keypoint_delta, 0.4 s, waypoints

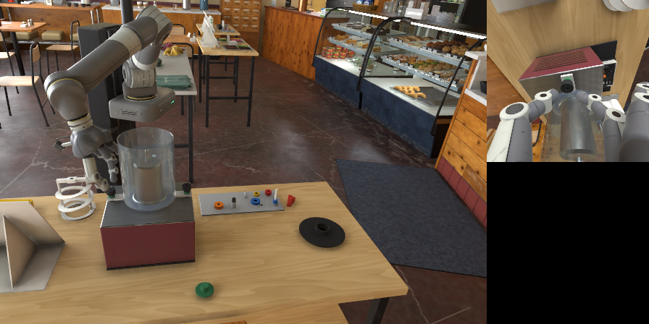R -367 556 892, 29 96 0, 6 -1 100, 31, tips 0 -29 176, 30 121 160, 0 26 178, -30 119 162. Base. Camera 787, 3 47 88, 100 -6 0

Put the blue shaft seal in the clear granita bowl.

R500491499500499497501499506t500501501i500504496m500500500r500506495 B500500500
